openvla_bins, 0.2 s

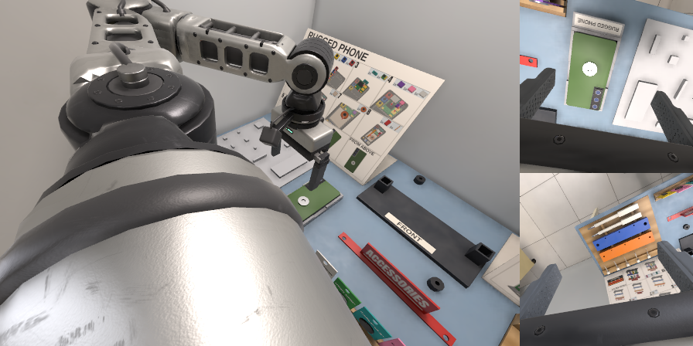R 333 185 -178, 0 65 76, -40 -69 60, 110. L 71 -15 476, 0 66 75, -58 -61 54, 110. Base. Head 66 49. Camera 508, 0 -65 -76

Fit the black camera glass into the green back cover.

done
